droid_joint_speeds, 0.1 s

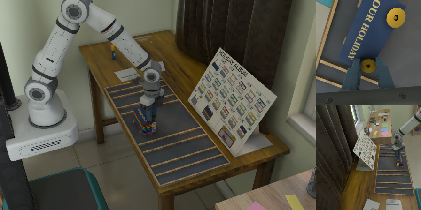R joints 28 23 117 0 40 33, 465 -212 86, -1 0 -100, 87 50 -1, 23. Torso joints 396. Camera -32 -1389 1112, 32 73 -60, 92 -40 1

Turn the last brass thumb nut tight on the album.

[0.00, 0.00, -0.01, 0.02, 0.01, 1.86, 1.00, 0.000]
